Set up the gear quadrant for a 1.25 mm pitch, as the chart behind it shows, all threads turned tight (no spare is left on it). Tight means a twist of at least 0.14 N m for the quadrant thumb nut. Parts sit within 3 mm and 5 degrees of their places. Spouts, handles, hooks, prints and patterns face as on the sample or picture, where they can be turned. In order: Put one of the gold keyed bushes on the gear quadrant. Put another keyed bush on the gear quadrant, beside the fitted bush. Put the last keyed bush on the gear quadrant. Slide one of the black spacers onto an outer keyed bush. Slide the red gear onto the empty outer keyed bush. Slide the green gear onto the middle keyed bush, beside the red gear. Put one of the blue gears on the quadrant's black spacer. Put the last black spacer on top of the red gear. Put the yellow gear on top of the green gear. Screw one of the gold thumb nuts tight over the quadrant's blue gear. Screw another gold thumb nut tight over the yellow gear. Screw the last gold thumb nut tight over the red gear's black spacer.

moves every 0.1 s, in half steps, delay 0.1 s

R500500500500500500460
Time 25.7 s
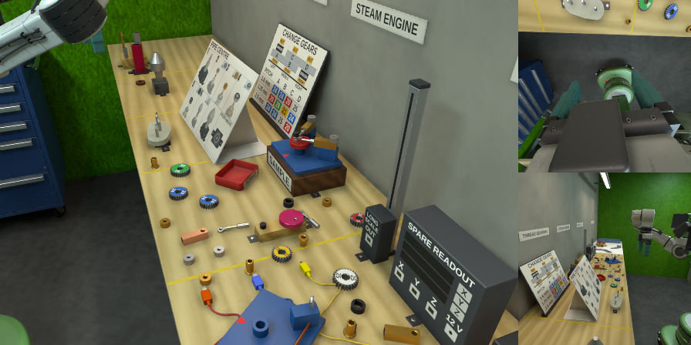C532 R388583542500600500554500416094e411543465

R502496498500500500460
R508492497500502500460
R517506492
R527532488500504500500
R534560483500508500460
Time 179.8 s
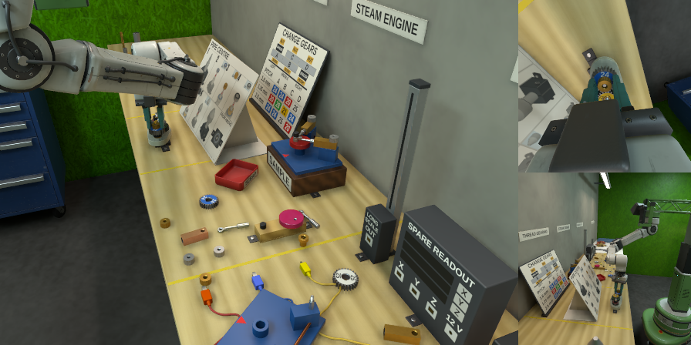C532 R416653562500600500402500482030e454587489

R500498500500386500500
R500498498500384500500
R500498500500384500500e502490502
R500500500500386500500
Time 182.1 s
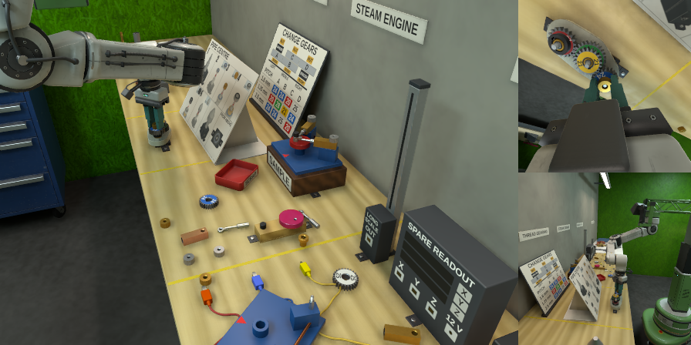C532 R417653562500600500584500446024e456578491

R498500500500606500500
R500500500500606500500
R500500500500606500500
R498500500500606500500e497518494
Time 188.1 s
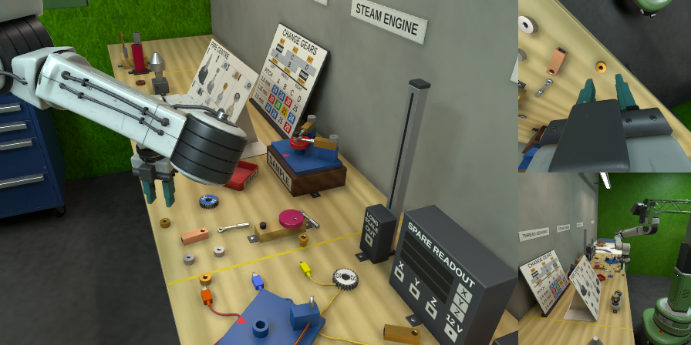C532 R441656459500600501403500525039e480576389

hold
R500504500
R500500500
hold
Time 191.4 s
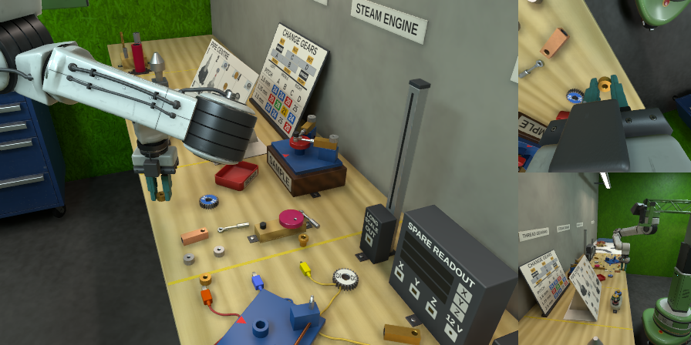C532 R440651465500600500400500501023e486571400

R481484594500464500500
R481492596500464500500
R479494594502464500500e498506603
R481494594502464500500
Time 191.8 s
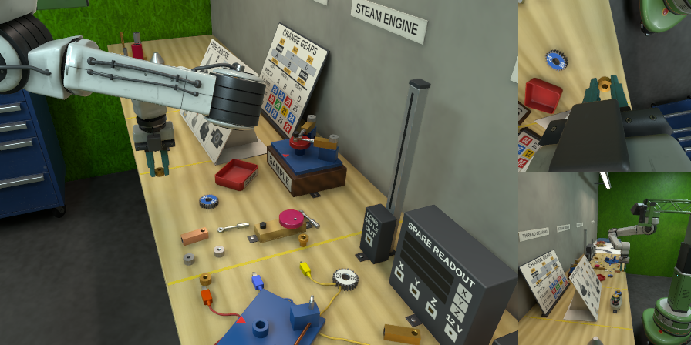C532 R435646487500600499404500471023e489571430

R481496594500464500500
R481496596500464500500
R479494594502464500500
R479494594502464500500
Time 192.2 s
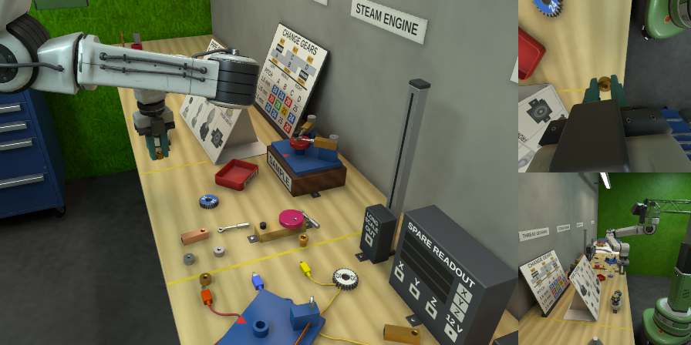C532 R431646505500600499414500450023e486570446

R481494594500464500500
R481494594500464500500
R481494594502464502500
R481494596502464502500
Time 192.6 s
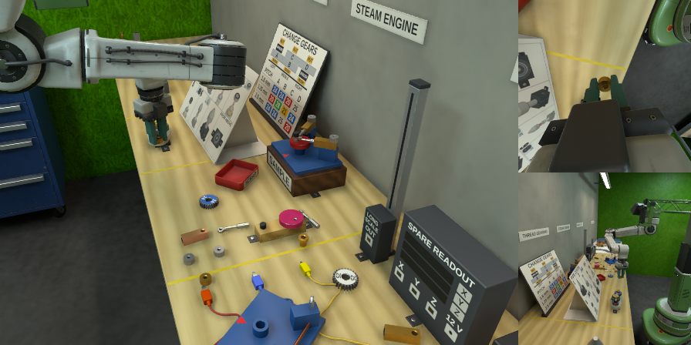C532 R427644525500600499430500428023e480568464

R481494594502464500500
R479494594502464500500
R479496594502464500500
R481498594500464500500
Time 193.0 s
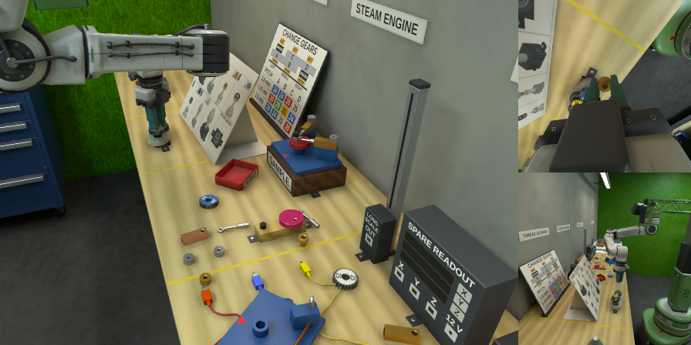C532 R423643545500600500452500412023e471567480

R481500594500464500500
R481504592502464500500
R483516579502466500500
R487524562502472500500
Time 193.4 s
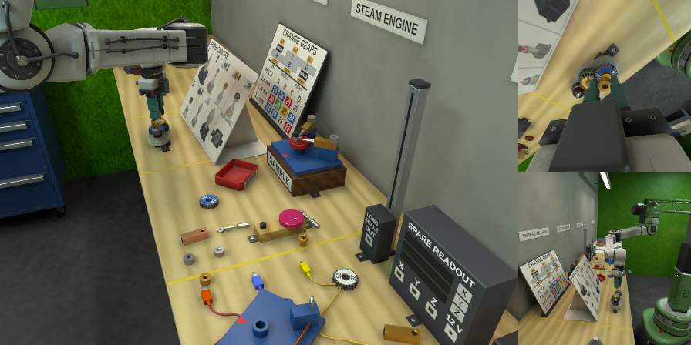C532 R418644567500600500480499402023e453568497

R493526535502482500500
R498522512
R500514502500498498500
R500504500500498500500
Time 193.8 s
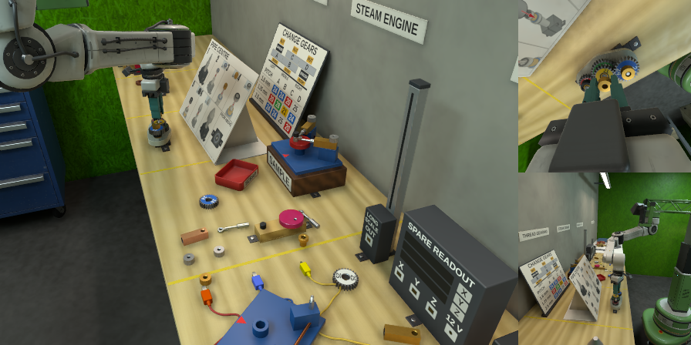C532 R417649574500600500490500400023e448570500

hold
hold
hold
R500500500
R500502500
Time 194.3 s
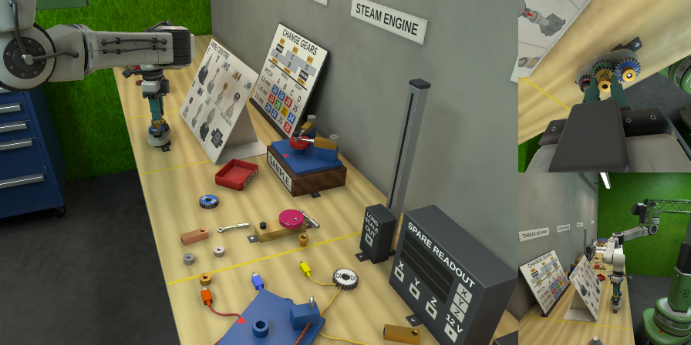C532 R416649574500600500491500400023e448570500

R500504500
R500508500
R500510500
R500512498
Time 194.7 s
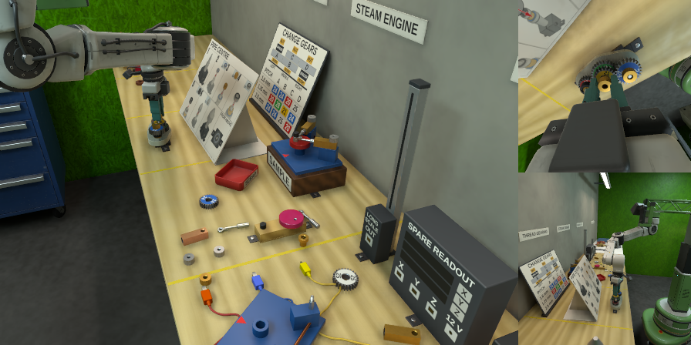C532 R417651574500600500491500400023e448571500

R500510498
hold
R500498500
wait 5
R500500500500544500500
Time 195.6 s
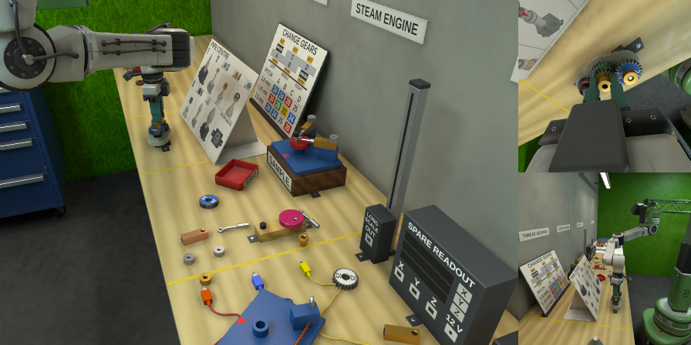C532 R417652574500600500491500400023e447572500

R500500500500588500500
R500500500500606500500
R500500500500606500500
R500500500500606500500
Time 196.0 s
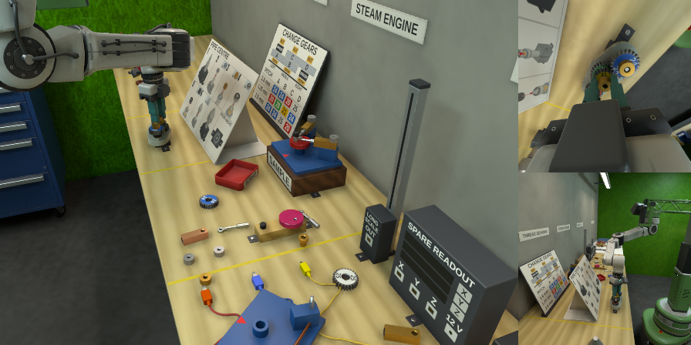C532 R417652574500600500444500417023e447572500

R500500500500606500500
R500500500500608500500
R500500500500608500500
R500500500500606500500
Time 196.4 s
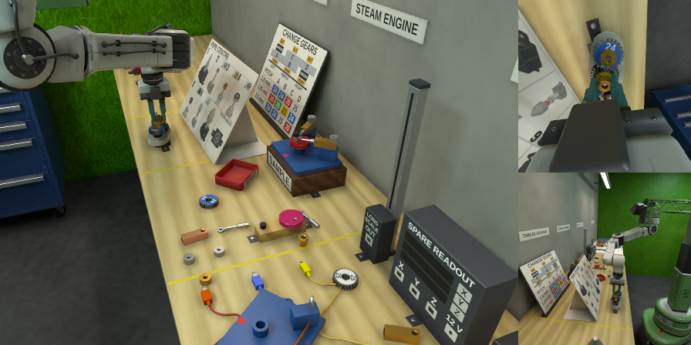C532 R417652574500600500402500480023e447572500

R500500500500606500500
R500500500500608500500
R500500500500608500500
R500500500500606500500
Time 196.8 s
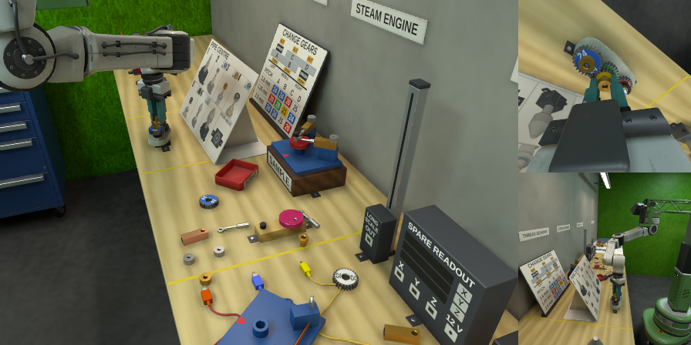C532 R417652574500600500422500563023e447573500

R500500500500606500500
R500500500500608500500
R500500500500608500500
R500500500500608500500e499512496
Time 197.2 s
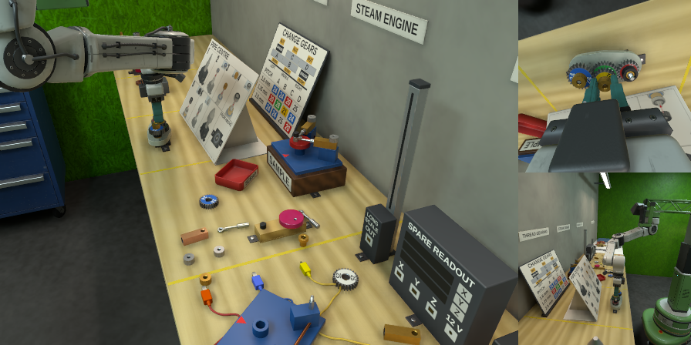C532 R417652574500600500489500599023e447573500

R500500500500606500500
R500500500500606500500
R500500500500600500510
R500500500500564500507
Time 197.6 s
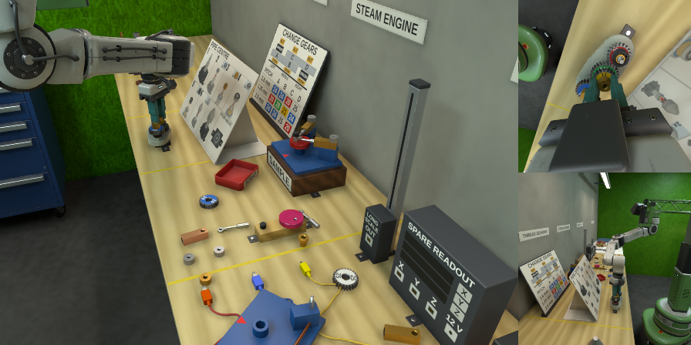C532 R417652574500600500554500584023e447575499

R500500500500524500500
hold
hold
hold
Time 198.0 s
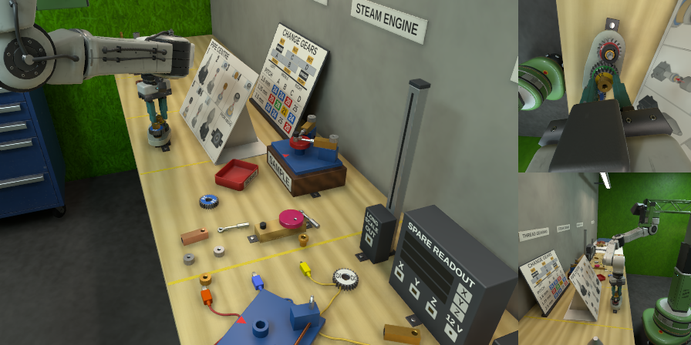C532 R417652574500600500576500565030e447575499

hold
hold
R500498500500454500500
R500498500500408500500
R500498500500388500500
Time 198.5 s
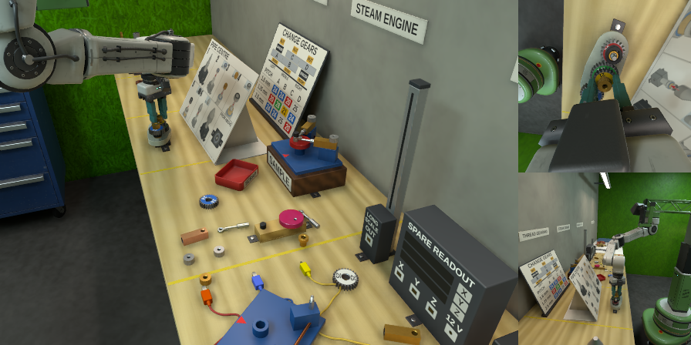C532 R417652574500600500560500580030e447575499

R500500498500386500500
R500500498500386500500
R500500500500386500500
R500500500500384500500
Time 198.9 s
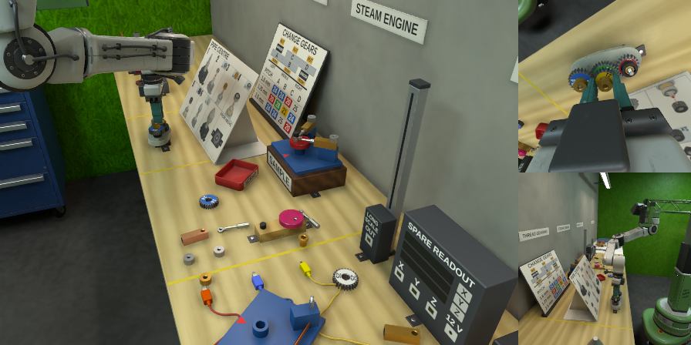C532 R417652573500600500481500598030e447574499

R500500500500384500500
R500498500500386500500
R500498500500386500500
R500498500500386500500
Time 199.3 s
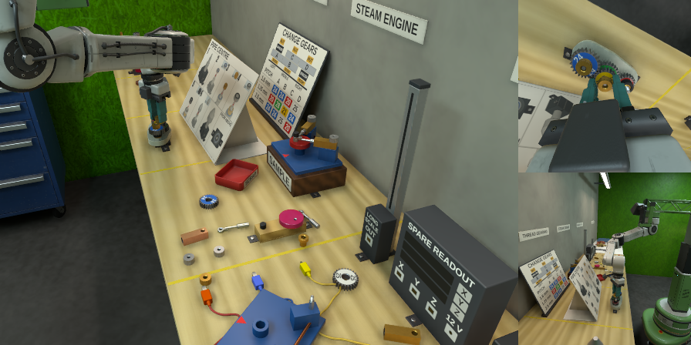C532 R417652574500600500409500542030e447573500

R500500500500386500500
R500500500500386500500
R500500500500386500500
R500498500500386500500
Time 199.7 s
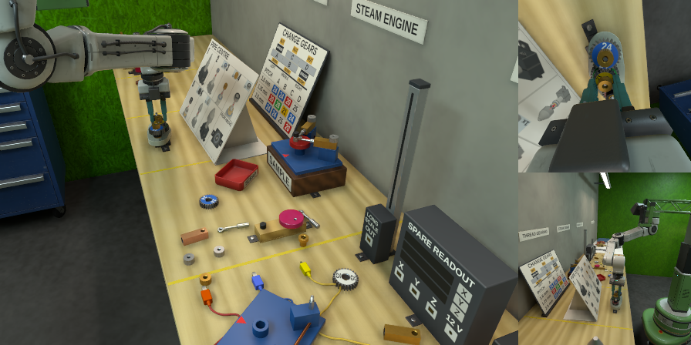C532 R417652574500600500408500461030e447572500

R500498500500386500500
R500500498500384500500
R500500498498384500500
R500500500498386500500
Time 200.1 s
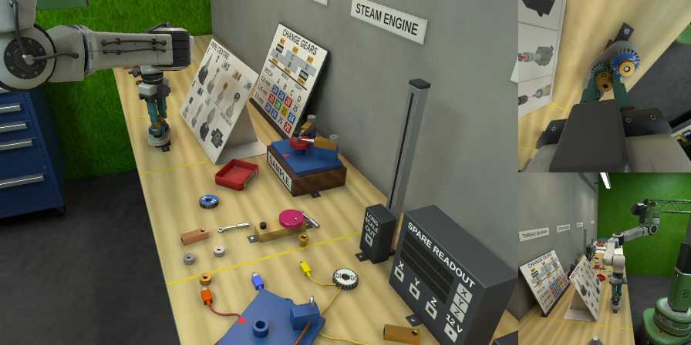C532 R417652574500600500468500405030e447571500

R500498500500386500500
R500498500500386500500
R500498500500386500500
R498500500500386500500
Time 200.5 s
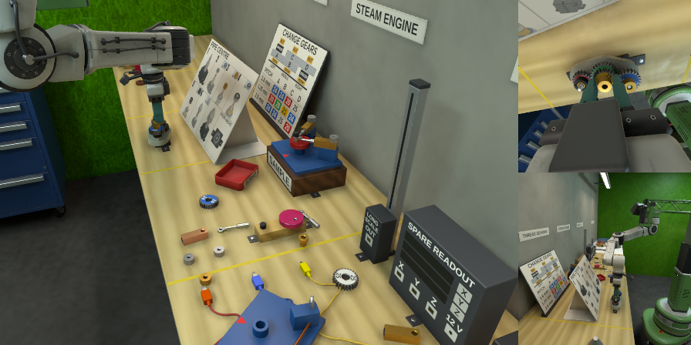C532 R417652574500600500549500413030e447571500

R500500500500386500500
R500500500500386500500
R500500500500392500500
R500498498500432500500
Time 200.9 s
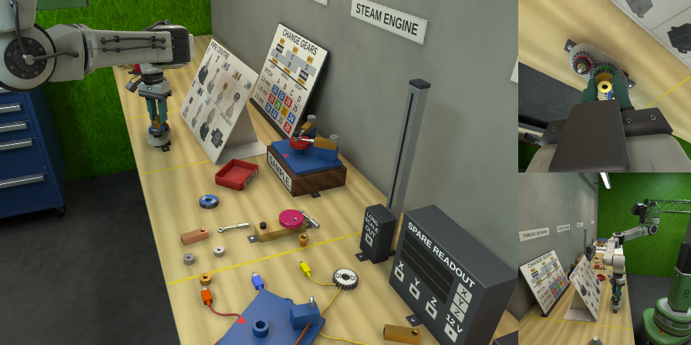C532 R417652574500600500594500467030e447570500

R500498500500474500500
hold
R500500500500500500482
hold
hold
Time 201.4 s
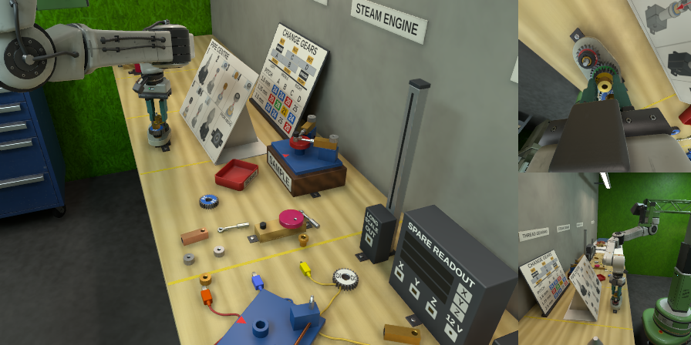C532 R417652574500600500599500487030e447570500

hold
hold
hold
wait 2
R500500500500546500500
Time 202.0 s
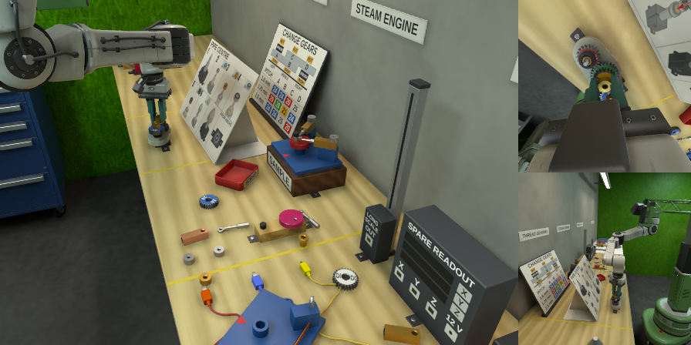C532 R417652574500600500599500487024e447570500

R500500500500594500500
R500500500500614500500
R500500500500614500500e500508498
R500500500500614500500
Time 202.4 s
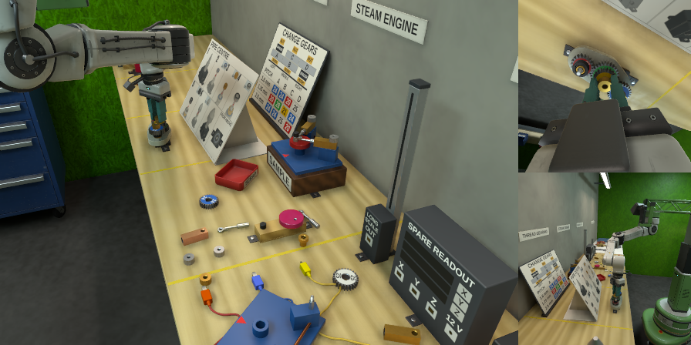C532 R417652574500600500579500438024e447570500

R500500500500614500500
R500500500500614500500
R500500500500614500500
R500500500500614500500
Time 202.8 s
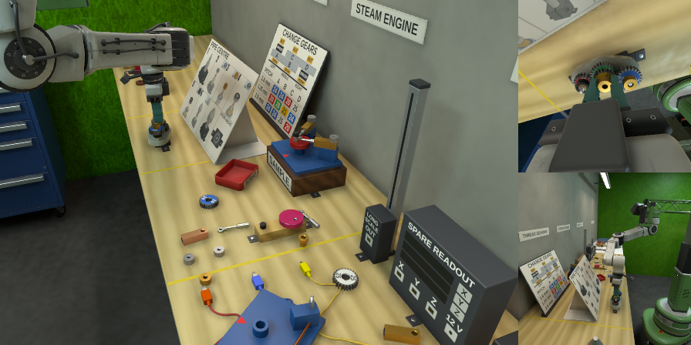C532 R417652574500600500507500400024e447571500

R500500500500616500500
R500500500500616500500
R500500500500614500500
R500500500500614500500
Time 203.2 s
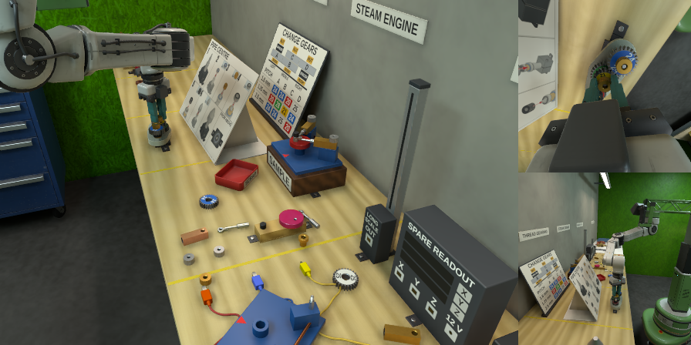C532 R417652574500600500423500436024e447572500

R500500500500614500500
R500500500500614500500
R500500500500616500500
R500500500500616500500e499510496
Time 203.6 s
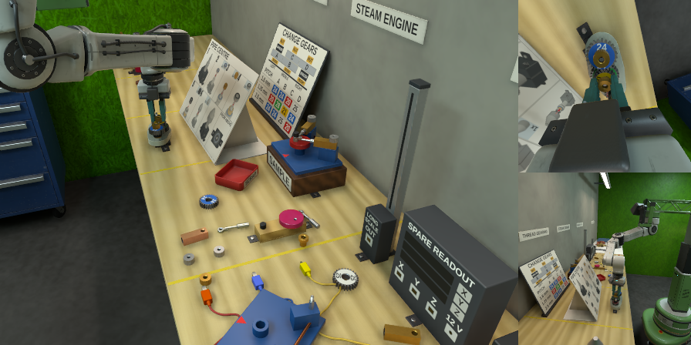C532 R417652573500600500401500514024e447572500

R500500500500614500500
R500500500500614500500
R500500500500614500500
R500500500500614500500
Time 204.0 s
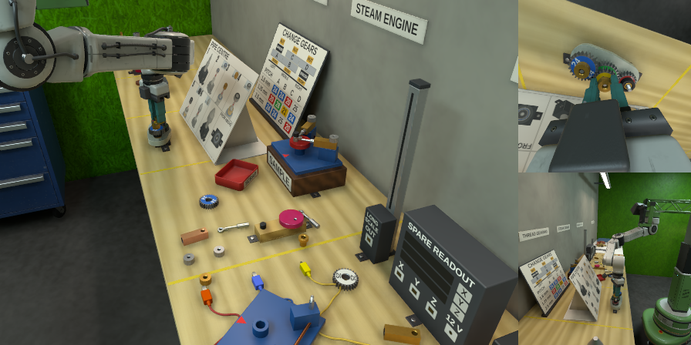C532 R416652574500600500444500583024e447574499

R500500500500616500500
R502500500500616500500
R502500500500614500500
R502500500500614500500
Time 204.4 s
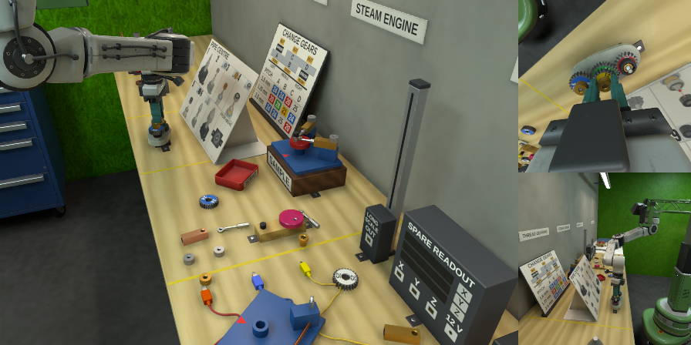C532 R416652574500600500524500597024e447575499

R500500500500606500510
R500500500500568500506
R500500500500526500500
hold
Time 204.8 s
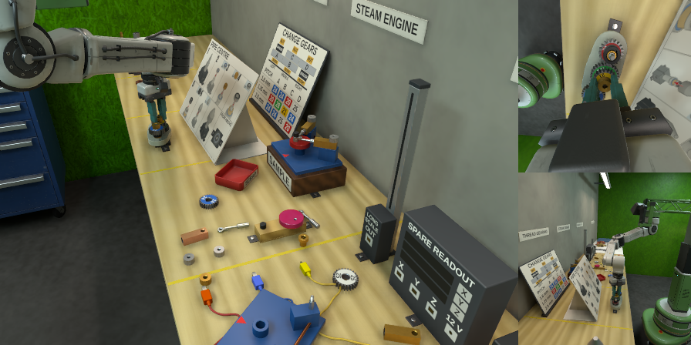C532 R416652574500600500575500567024e447575499

hold
R500498500500500500500
hold
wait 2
R500500498500454500500
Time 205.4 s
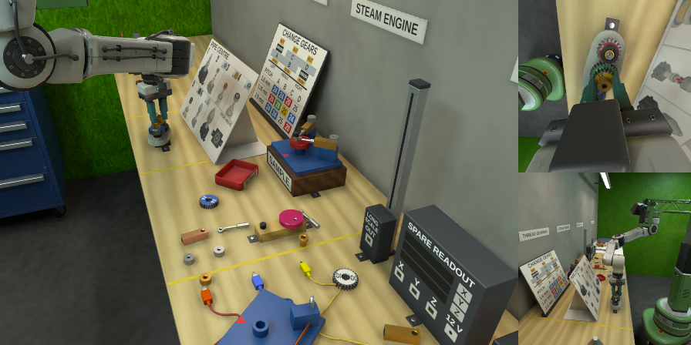C532 R417652574500600500576500565030e447575499

R500500498500406500500
R500500500500386500500
R500498500500386500500
R498498500500386500500
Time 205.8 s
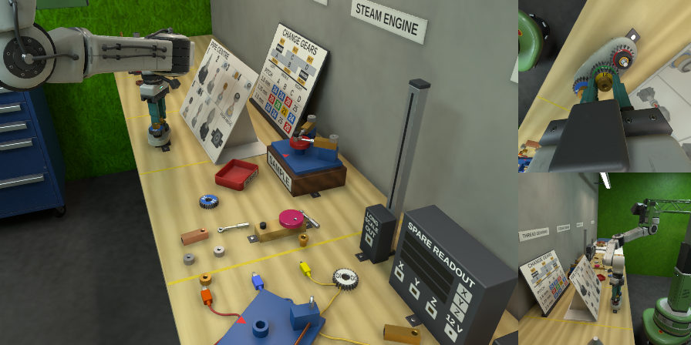C532 R417652574500600500512500599030e447574499

R498500500500386500500
R500500500500386500500
R502500498500386500500
R500500500500386500500
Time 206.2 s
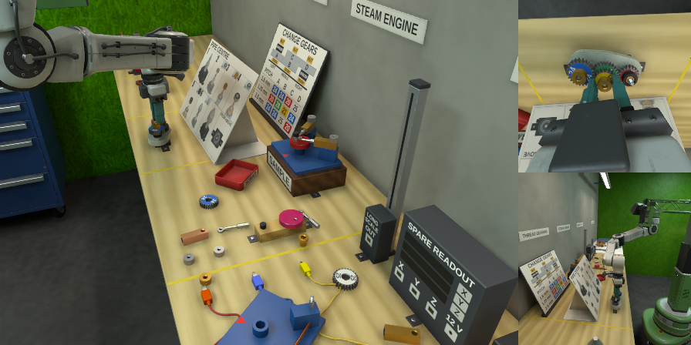C532 R417652574500600500434500575030e447573500

R500500500500386500500
R500498500500384500500
R500498500500384500500
R498498500500386502500
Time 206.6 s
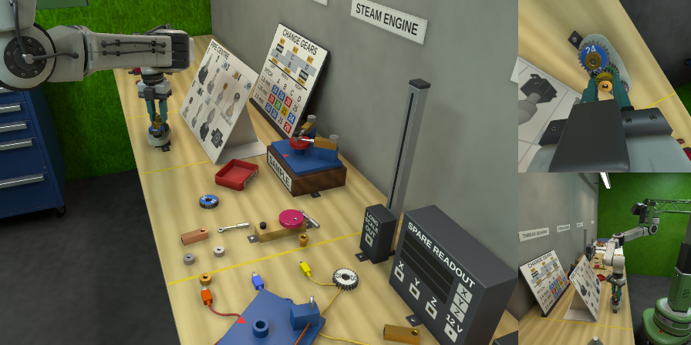C532 R417652574500600500400500501030e447572500

R500500500500386502500
R500500500500386500500
R500498498500386500500
R500498498500386500500
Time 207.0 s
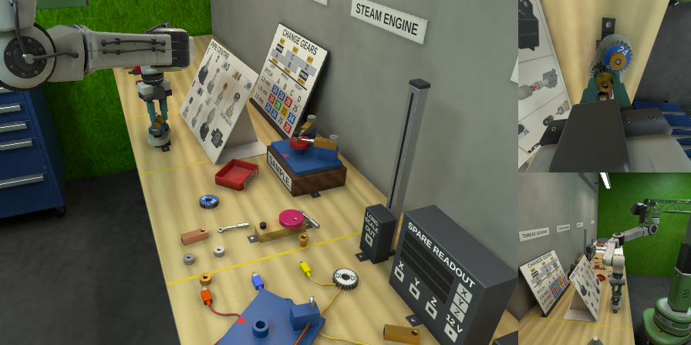C532 R416652574500600500432500427030e447571500

R500500500500386500500
R500500500500386500500
R500500500500384500500
R500500500500384500500
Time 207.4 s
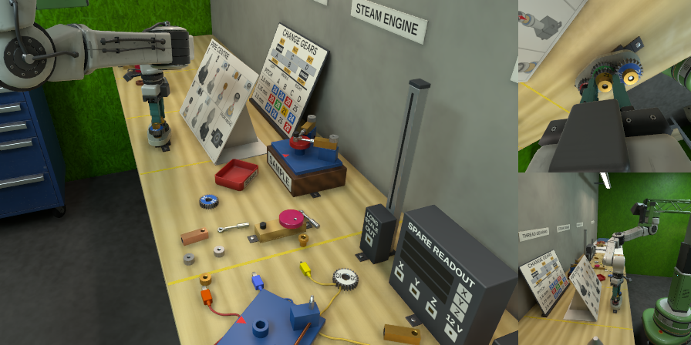C532 R417652574500600500498500400030e447571500

R498498500500386500500
R500498500500386500500
R500500500500386500500
R500500500500386500500
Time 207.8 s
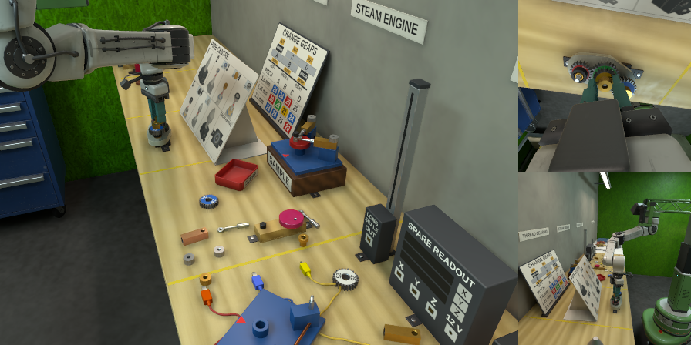C532 R417652574500600500580500440030e447570500

R500498500500394500500
R500498498500432500500
R500500498500474500500
R500500500
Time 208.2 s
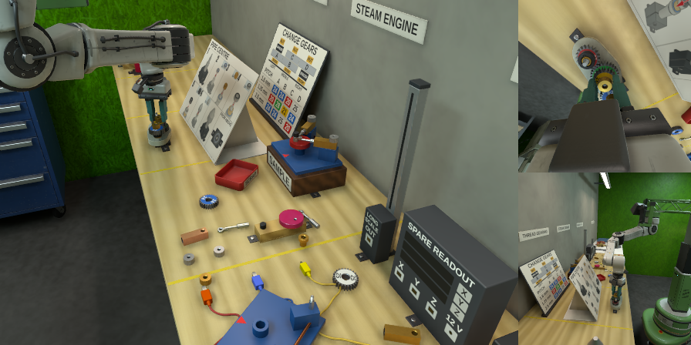C532 R416652574500600500599500487030e447570500

R500500500498500500483
R500498500
hold
hold
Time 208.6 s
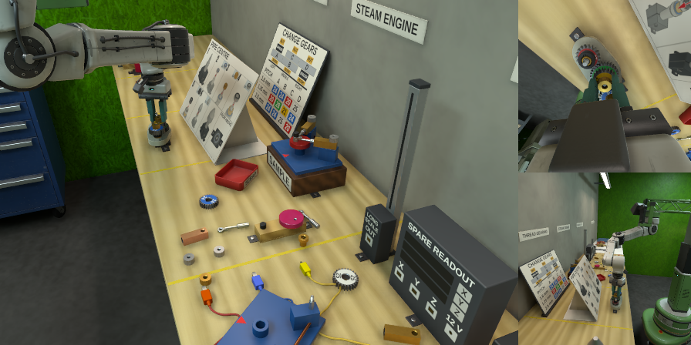C532 R417652574500600500599500487024e447570501

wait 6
R502498500
hold
hold
R502498500502546500500e504508497
R502498500502594500500
R502498500500614500500
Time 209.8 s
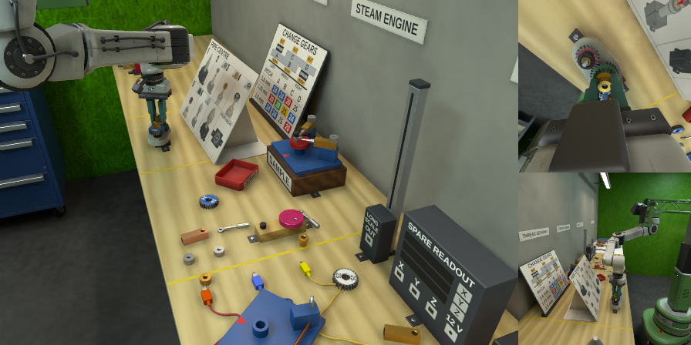C532 R417652574500600500597500475024e447571500

R502498500500614500500
R502498500500614500500
R502498500500616500500
R502498500500616500500
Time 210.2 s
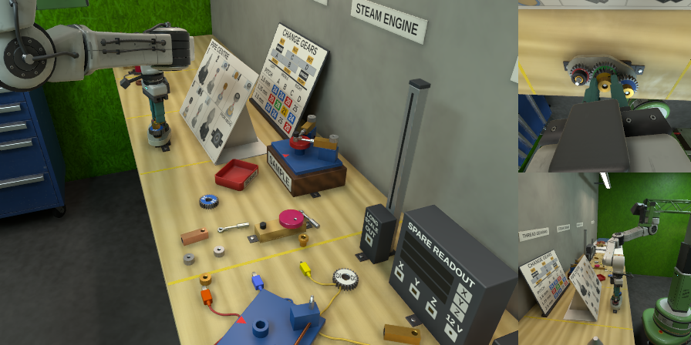C532 R417652574500600500547500412024e447571500

R502498500500614500500
R502498500500614500500
R502498500500616500500
R502498500500616500500
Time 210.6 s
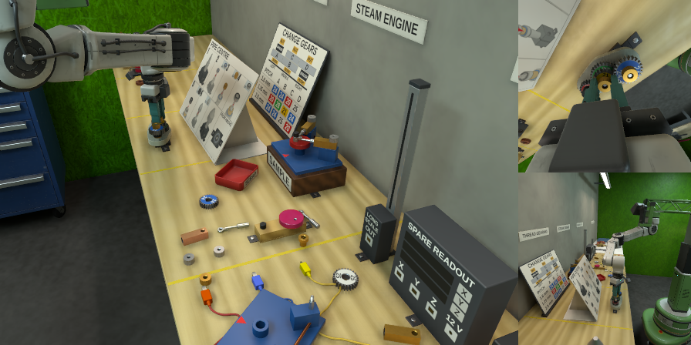C532 R417653574500600500466500406024e447572500

R502498500500614500500
R502498500500614500500
R502498500500616500500
R502498500500616500500
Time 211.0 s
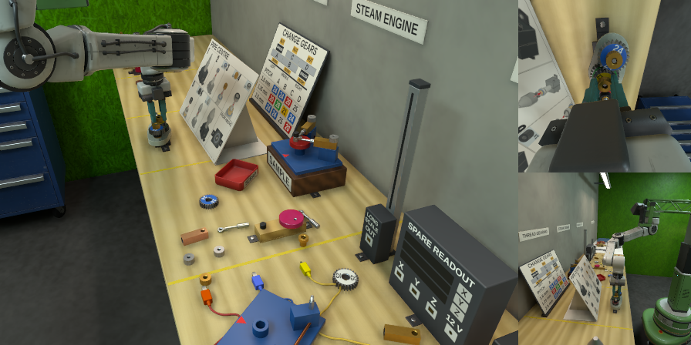C532 R417653574500600500407500462024e447572500

R502498500500616500500
R502498500500614500500
R502498500500614500500
R502498500500614500500e500510498
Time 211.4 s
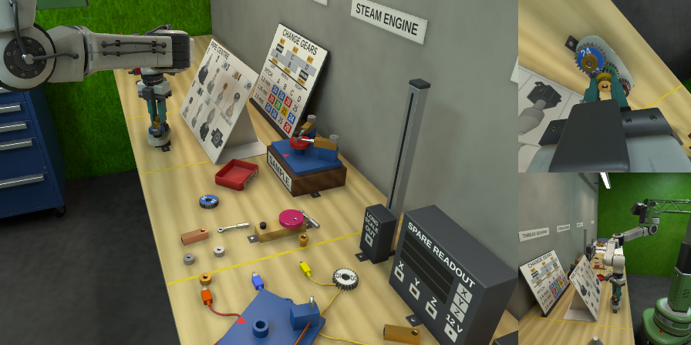C532 R417653574500600500415500553024e447573500

R502498500500616500500
R502498500500616500500
R502500500500614500500
R502500500500614500500
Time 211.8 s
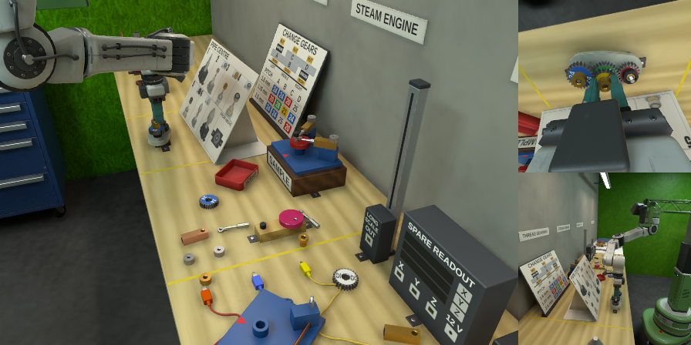C532 R417653574500600500483500598024e447574499

R502500500500616500500
R502500500500616500500
R502500500500606500510
R502498500500568500506
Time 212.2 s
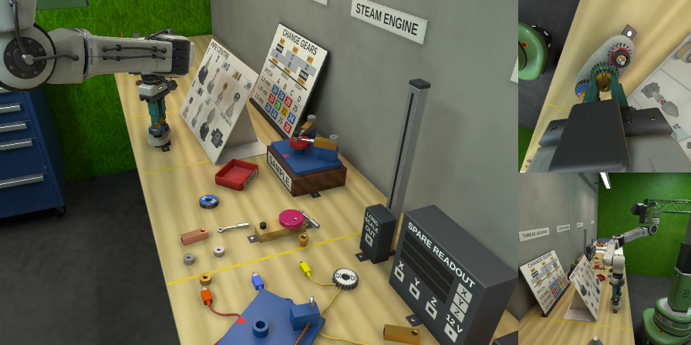C532 R417653574500600500553500585024e447575499

hold
hold
R502498500500500500500
hold
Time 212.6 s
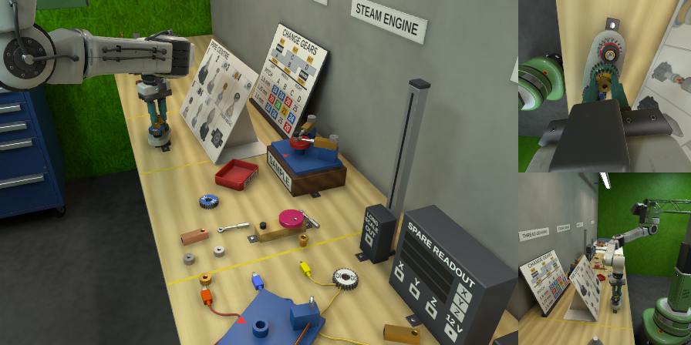C532 R417653574500600500576500565030e447575499

hold
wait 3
R498500498
hold
hold
